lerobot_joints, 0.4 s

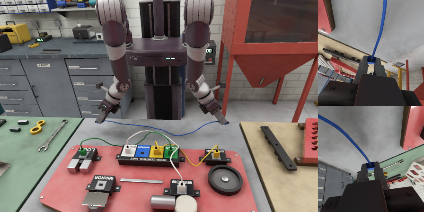R joints -15 64 7 123 79 -35 -136, 333 -245 80, 4 -56 -82, 97 -18 17, 19. L joints -3 62 13 124 65 -39 -132, 314 305 79, 2 57 -82, -97 -20 -17, 19. Torso joints 876. Base. Camera 1075 132 618, -84 -12 -52, -11 99 -5
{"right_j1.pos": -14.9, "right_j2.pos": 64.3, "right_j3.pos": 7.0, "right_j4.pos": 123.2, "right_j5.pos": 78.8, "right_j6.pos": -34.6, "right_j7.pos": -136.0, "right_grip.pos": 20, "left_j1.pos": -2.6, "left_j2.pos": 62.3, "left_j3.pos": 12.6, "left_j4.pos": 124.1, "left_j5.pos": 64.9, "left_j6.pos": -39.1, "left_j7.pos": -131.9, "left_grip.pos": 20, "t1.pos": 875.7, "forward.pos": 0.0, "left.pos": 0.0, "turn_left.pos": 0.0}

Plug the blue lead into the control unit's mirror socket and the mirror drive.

{"right_j1.pos": -10.2, "right_j2.pos": 53.1, "right_j3.pos": 4.9, "right_j4.pos": 126.3, "right_j5.pos": 75.9, "right_j6.pos": -26.2, "right_j7.pos": -128.7, "right_grip.pos": 0, "left_j1.pos": -6.0, "left_j2.pos": 49.6, "left_j3.pos": 11.0, "left_j4.pos": 129.5, "left_j5.pos": 65.7, "left_j6.pos": -28.5, "left_j7.pos": -119.9, "left_grip.pos": 0, "t1.pos": 875.7, "forward.pos": 0.0, "left.pos": 0.0, "turn_left.pos": 0.0}
